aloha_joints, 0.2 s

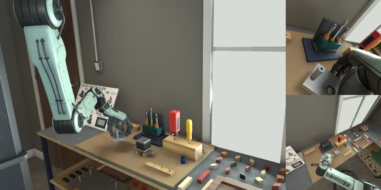R joints -42 8 90 -37 -92 80, 510 226 99, 0 0 -100, 75 -66 0, 62, tips 19 15 149, 31 96 150, 8 96 149, -13 52 68. Torso joints 803. Base. Camera -233 -786 641, 66 71 -26, 72 -69 -6
[-0.731, 0.139, 1.570, -0.638, -1.608, 1.394, 0.54, 0.019, 0.015, 0.149, 0.031, 0.096, 0.150, 0.008, 0.096, 0.149, -0.013, 0.052, 0.068, 0.803, 0.000, 0.000, 0.000]

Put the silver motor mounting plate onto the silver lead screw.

[-0.656, 0.139, 1.689, -0.600, -1.578, 1.146, 0.41, 0.021, 0.044, 0.144, 0.030, 0.080, 0.148, 0.008, 0.081, 0.146, -0.013, 0.052, 0.068, 0.803, 0.000, 0.000, 0.000]
